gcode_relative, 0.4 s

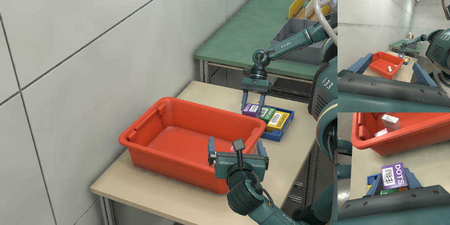R 386 -355 99, 8 65 -75, 97 -22 -8, 56. L 329 323 434, 27 -96 -7, -95 -26 -16, 110. Base. Camera 153 1324 1193, 27 -79 -54, -96 -28 -7

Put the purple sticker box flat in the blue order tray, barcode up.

T1 G91 G1 X-0.7 Y1.7 Z-9.9 A0.0 B-0.2 C0.0 S43.8
